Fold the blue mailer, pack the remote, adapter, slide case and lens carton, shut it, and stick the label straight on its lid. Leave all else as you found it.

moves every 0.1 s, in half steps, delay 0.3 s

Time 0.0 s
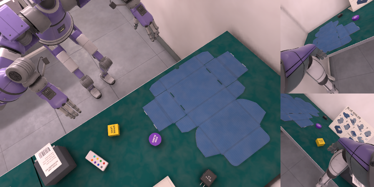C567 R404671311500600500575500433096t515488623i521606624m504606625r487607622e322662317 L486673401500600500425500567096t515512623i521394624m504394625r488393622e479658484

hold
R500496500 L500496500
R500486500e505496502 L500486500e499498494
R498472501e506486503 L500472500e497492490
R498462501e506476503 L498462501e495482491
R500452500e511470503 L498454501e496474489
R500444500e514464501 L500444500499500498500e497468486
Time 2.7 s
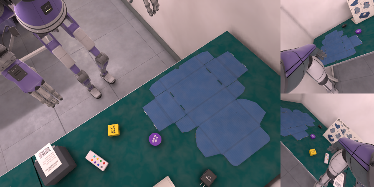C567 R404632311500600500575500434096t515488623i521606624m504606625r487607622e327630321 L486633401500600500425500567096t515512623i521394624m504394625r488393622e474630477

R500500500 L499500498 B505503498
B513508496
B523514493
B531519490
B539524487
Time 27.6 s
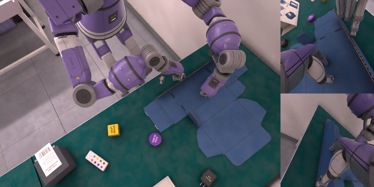C567 R518690343496598482596509525069t515493624i515609622m506544574r490540566e430656315 L559701334521595521564470571023t515479624i515427626m506457574r490460566e556649411

Ri498501498 Li499480499
R501504493500502500500i498501498
Ri498501498
Ri498501498 Li500481500
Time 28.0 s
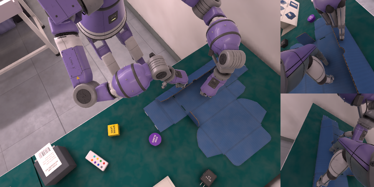C567 R519692338488599494597513521068t515493624i514607623m506544574r490540566e432655315 L559701334521595521564470571022t515479624i515427626m506457574r490460566e556649411

R498502497t500504501i499500500
R489492509497502499500t500510500i500493501
R478484522495506498500t500513500i501488501
R469488531494516494500t500510499i501489501
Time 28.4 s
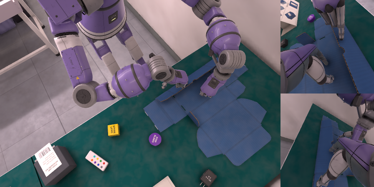C567 R519692338489599494597512521067t515493624i514605624m506544574r490540566e431655315 L559701334521595522564470571023t515479624i515427625m506457574r490460566e556649411

R463496537497528490500t500510500i500489501 Li499482500
R457502542498538488500i500488500
R455506543499546487500t500508500i499487500 Li499482501
R458508532499550487500i500489500
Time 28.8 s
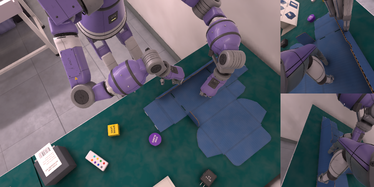C567 R515689342492599492598510515049t515506624i516594625m506544574r490540566e428656315 L559701334521595522564470571023t515479624i515427625m506457574r490460566e556649411

R463508520501550490500i500495500
R468508509501552493500t500502500i500497500e491532533
R472508499503552496500t500502500i500496500
R475508496503550496500t501512499i501486498m500500498r500500498
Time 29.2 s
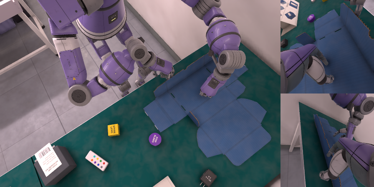C567 R507689350499600493599501487034t515514624i515581625m506544574r490540566e420665321 L559701334521595522564470571022t515479624i515427625m506457574r490460566e556649411

R476510493503550496500t500502500i500497500m500499500r500501500
R479508487502552499500t500498500i500504500r500500501
R480508481502550499500i499508501m500500501
R485506481501544497500e507514521
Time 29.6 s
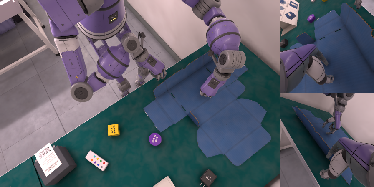C567 R499691351502600495584495446024t515519624i516572625m506544574r490540565e418672329 L559701334521595522564470571022t515479624i515427625m506457574r490460566e556649411

R489504483501538497500e506514524
R492504486501530497500e499534560 Li500482500
R494504490502520499500e494540576
R494504494501512502500e498524549
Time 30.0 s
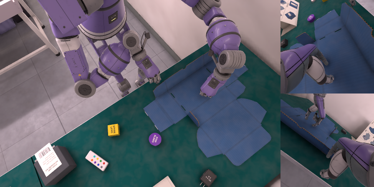C567 R494692348503600496559495419027t515518624i515576625m506543574r490540566e419676335 L559701334521595522564470571022t515479624i515427626m506457574r490460566e556649411

hold
hold
hold
R518506479502510499500
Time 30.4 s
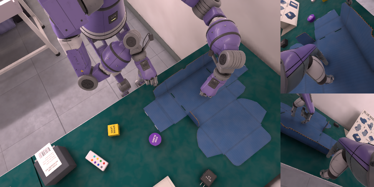C567 R492693346504600497544495410028t515518624i515576625m506543574r490540566e418683347 L559701334521595522564470571023t515479624i515427625m506457574r490460566e556649411

R536510457504522500500 Li499482501
R543502453504526500500e551506526
R544492460502526499500e558510543 Li499483501
R544488469499520498500e556502531
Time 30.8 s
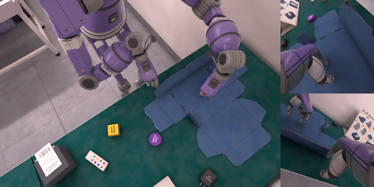C567 R494693344503600497541495409028t515517624i515576625m506543574r490540566e419683348 L559701334521595522564470571023t515479624i515427625m506457574r490460566e556649411

R548490476499512498500
R551496485503508501500 Li500483501
R552500494506500503500e551488510
R543502499503470505500
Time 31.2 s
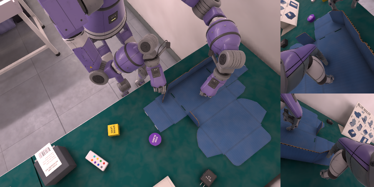C567 R504692335503600498522497403027t515517624i515576625m506543574r490540566e431684354 L559701334521595522564470571022t515479624i515427625m506457574r490460566e556649411

R530504501499436503500
R521504504498420501500
R518502508497414504500e459488443
R519502514497410504500e460472419
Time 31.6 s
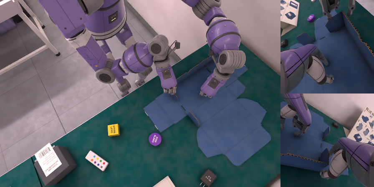C567 R514692335500600501535500406028t515517624i515576625m506543574r490540566e440681354 L559701334521595521564470571022t515479624i515427625m506457574r490460566e556649411

R517502518499408503500e462468420
R509502520499410503500e469470437
R505502522499410503500
R503504521500412504500t500502501i501500500
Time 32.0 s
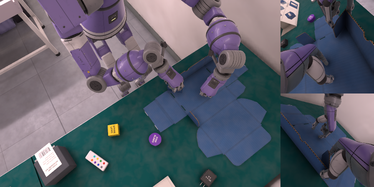C567 R518692337498600497585500447029t515516624i515576625m506543574r490540566e433678342 L559701334521595521564470571022t515479624i515428625m506457574r490460566e556649411

R501504518500420504500
R501502511501450502500t499503500
hold
Rt496504499 Li499482501
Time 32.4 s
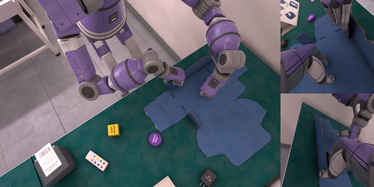C567 R519693342497600494599503511029t516516625i515576625m506543574r490540566e428671329 L559701334521595521564470571022t515479624i515428625m506457574r490460566e556649411

hold
R501500502503500501500t495500500i502504500
R501496497505510502500t494499500i502505500
R501490490506524503500t494498499i502505500 Li499482500
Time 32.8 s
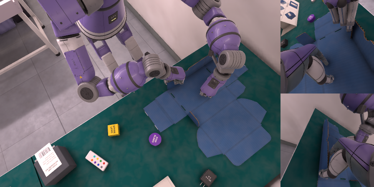C567 R519693342498600493597504524029t518516625i514577625m506543574r490540566e429669326 L558701334521595522564470571022t515479624i515428626m506457574r490460566e556649411

R498484480506536503500t494498499i501504500
R496476472506544503500 L498518505t500502500i499480499
R489464465504542503500 L500496504t500507500i500474498
R486454462501532502500t499500500i500499500 L502472503504498500500t500513500i501467496
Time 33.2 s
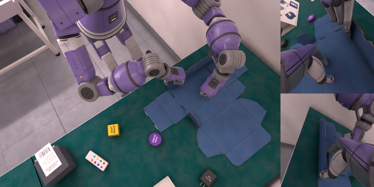C567 R519691341496600497599504512033t514515624i516582625m506543574r490540566e429669327 L558701334521595521564470571022t515479624i515427626m506457574r490460566e556649411

R494452469500504504500t503500500i499498500 L513454507502490499500t500516500i502468494
R508456477499478510500 L528448514497480499500t500518500i501492499
R545478491498462517500t503500500i499498500 L547468527495468498500t500516500i500503503
R581502501497456524500e599438484 L562484534493458499500t500511500i499508504
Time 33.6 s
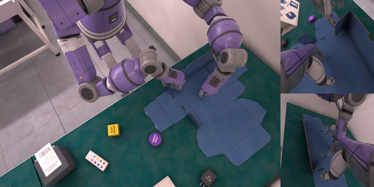C567 R516683334494600501599506486035t511513624i516583625m506543574r490540566e430669326 L559697335521595523563469571046t515488624i515398623m506457574r490460566e556648411

R592518506497458524500e605430492 L570490539491454500500i499506502
R585528505498462522500e595442511 L572490538491452500500
R567552506500472512500e570472527 L569492537493452499500e513488552
R550576507499482503500 L567490538493452499500
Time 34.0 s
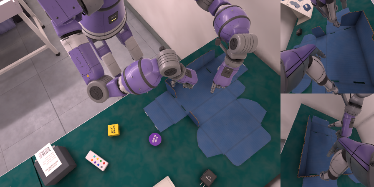C567 R528679332480598496597520514034t515513624i515580625m506543574r490540566e444658321 L570690341515596524541472587066t515507624i515397625m506457574r490460566e560645419

R530584504499490498500 L568490540491452500500
R515574503499496498500 L567492538490454499500
R507558501499498498500 L566494536492456498500
R503542501 L561502532494460497500
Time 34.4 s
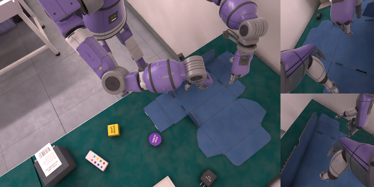C567 R541692334473596491590528532034t515513624i515580625m506543574r490540566e460650326 L585688350507597522507478597065t515508624i515399625m506457574r490460566e563643431

R500522500 L543526520496472497500
R495518498 L524548507500484496500
Ri500505501 L510558497502494495500
Ri500506501 L503554494504498495500
